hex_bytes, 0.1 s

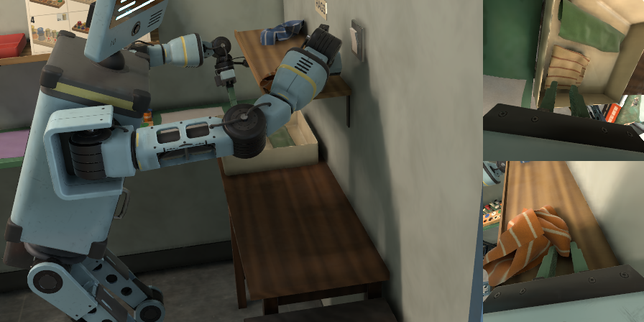R 154 619 1682, -4 67 74, 100 0 5, 27. L -92 867 2165, 18 92 -36, 12 -38 -92, 25. Base. Camera 994, -3 45 89, 100 8 0

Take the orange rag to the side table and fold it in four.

800800800800800800D8D800800800800800800C63800800800
